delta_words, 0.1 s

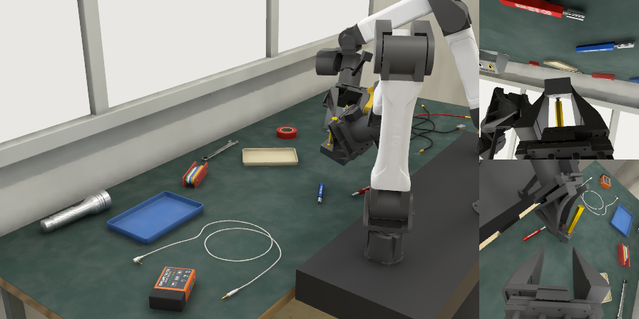R 259 481 1372, -24 70 -68, -97 -23 10, 52. L 240 548 1294, -53 44 72, -69 28 -67, 40. Camera 649, 0 40 92, 100 1 0

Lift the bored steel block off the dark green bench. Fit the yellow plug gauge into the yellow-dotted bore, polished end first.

R right 18 up 2 away 15 tipaway 6 ccw 2 tipleft 5 open 6 L left 11 down 2 away 21 tipnear 2 ccw 2 close 10
